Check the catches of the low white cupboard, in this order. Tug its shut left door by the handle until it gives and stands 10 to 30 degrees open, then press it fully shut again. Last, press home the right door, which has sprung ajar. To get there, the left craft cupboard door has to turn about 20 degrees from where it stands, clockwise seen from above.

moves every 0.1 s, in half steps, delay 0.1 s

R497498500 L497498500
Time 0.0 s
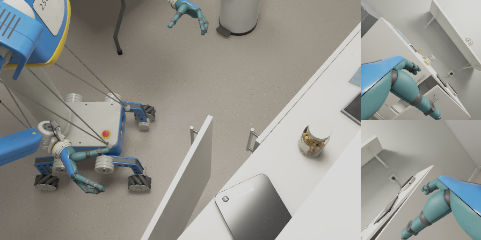C563 R429762346600505494494503400096t515488623i521606624m504606625e343707331 L492758476479495402402499521096t515512623i521394624m504394625e418724566

B504498495
B516494483
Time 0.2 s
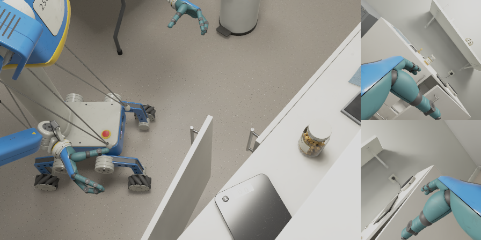C563 R428762345600505494493503400096t515488623i521606624m504606625e342707331 L492758475478495402402499522096t515512623i521394624m504394625e419724566

L501498498 B530489467
B542483454
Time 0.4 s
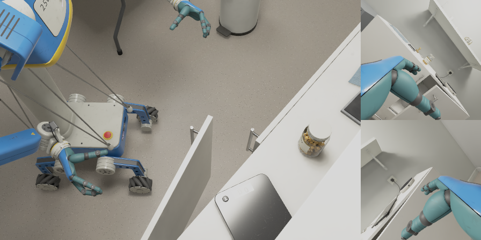C563 R428761342599504491490502400096t515488623i521606624m504606625e343707331 L496758471476495403403500524096t515512623i521394624m504394625e423724564

B549480446
B551479444
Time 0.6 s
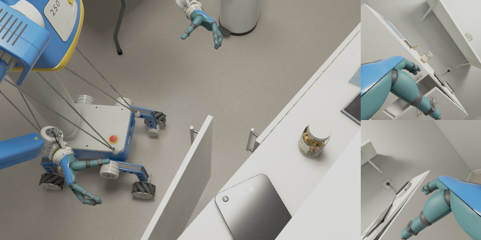C563 R430761334598505483483502401096t515488623i521606624m504606625e343707329 L507758457468495405405499532096t515512623i521394624m504394625e438724556

B547481448
B539484457
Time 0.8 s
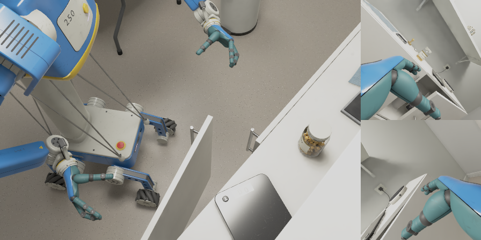C563 R431762323597505475475503403096t515488623i521606624m504606625e343707326 L519759439461495408408498540096t515512623i521394624m504394625e458724545

B526490471
R495494506 B510496487
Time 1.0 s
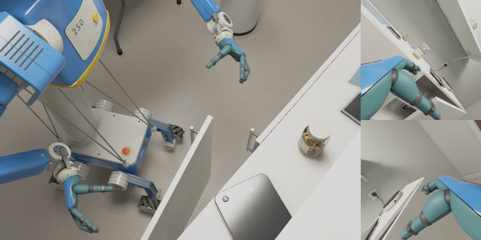C563 R431763314595505469469503405096t515488623i521606624m504606625e343707323 L526759424454496411411498546096t515512623i521394624m504394625e476724531

hold
hold
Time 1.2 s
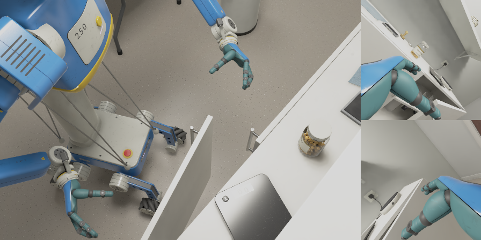C563 R430762314595505468468503405096t515488623i521606624m504606625e343707323 L526759423454496411411499546096t515512623i521394624m504394625e477724531

hold
hold
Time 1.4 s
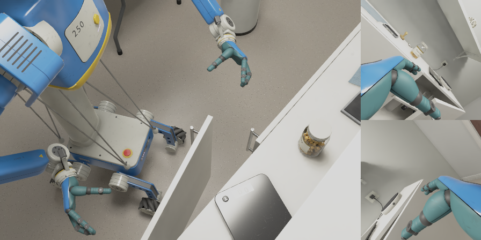C563 R429762315595505468468503405096t515488623i521606624m504606625e343707323 L525758424454495411411499546096t515512623i521394624m504394625e477724531

hold
hold
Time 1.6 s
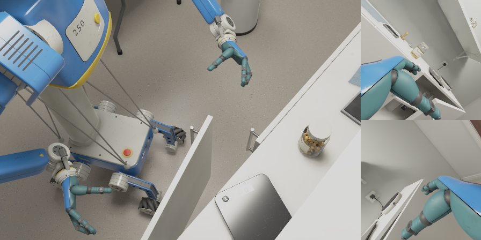C563 R430762315595505468468503405096t515488623i521606624m504606625e343707323 L526758424454495411411499546096t515512623i521394624m504394625e477724531

hold
hold
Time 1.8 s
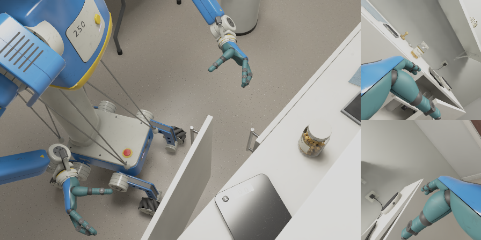C563 R430762314595505468468503405096t515488623i521606624m504606625e343707323 L525758424454495411411499546096t515512623i521394624m504394625e477724531

hold
hold
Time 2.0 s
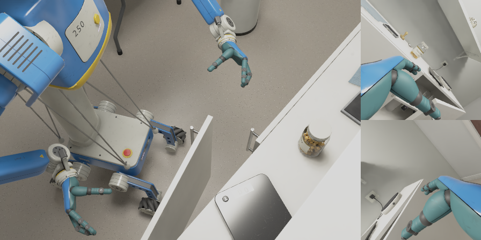C563 R430762314595505468468503405096t515488623i521606624m504606625e343707323 L525758424454495411411499546096t515512623i521394624m504394625e477724531

L501500498503498500500t500489501i500511501m500512500
L501500496507494498500
